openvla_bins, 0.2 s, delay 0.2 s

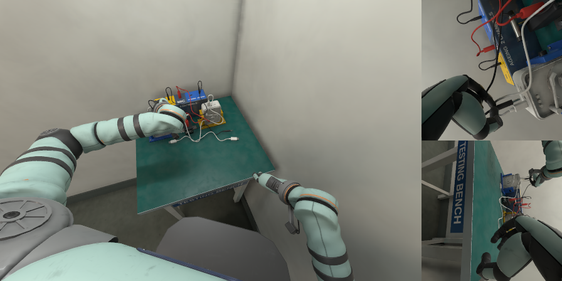R 192 139 532, 26 13 96, -82 -49 29, 12, tips 15 22 91, 15 57 92, 5 36 62. L -233 -124 598, -84 6 54, -26 83 -50, 0, tips 14 -32 90, 16 -45 93, 6 -38 52. Base. Head 14 49. Camera 1380, -2 -58 -81

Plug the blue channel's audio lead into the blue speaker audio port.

128 128 128 128 128 128 37 128 128 128 128 128 128 128 128 128 128 127 128 128 128 128 0 128 128 128 128 127 128 128 128 128 128 128 128 128 128
